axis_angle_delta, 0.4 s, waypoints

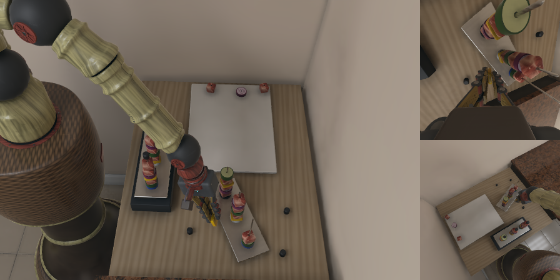R 528 -274 80, 25 -16 -95, 89 -34 29, 10. Base. Camera 439 -770 1138, 9 58 -81, 99 -13 1

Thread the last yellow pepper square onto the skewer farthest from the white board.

position: 0.2 -1.9 -0.2; rotation: -0.15 -0.11 -0.98 16.0; gripper: 0.8
base: 0.0 0.0 0.0
